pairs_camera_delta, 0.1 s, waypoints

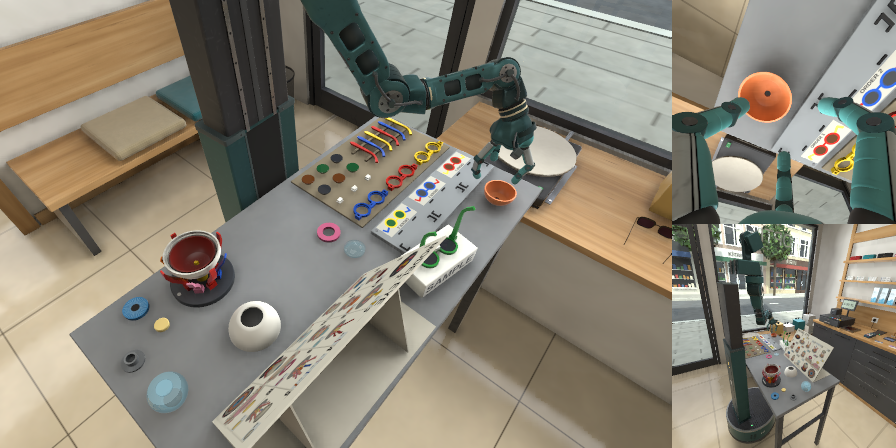R 409 -139 1013, -2 67 75, -76 -50 42, 89, tips 0 -53 152, 45 26 152, -46 26 152. Base. Camera 759, 1 -66 -75

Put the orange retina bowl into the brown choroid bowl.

position x=+24 y=+26 z=+2 rotation rx=+0.8 ry=+2.7 rz=+1.5 grip=+1 thumb thumb_x=+0 thumb_y=+0 thumb_z=+0 index index_x=+0 index_y=+0 index_z=+0 middle middle_x=+0 middle_y=+0 middle_z=+0 | base forward=+0 left=+0 turn_left=+0.0
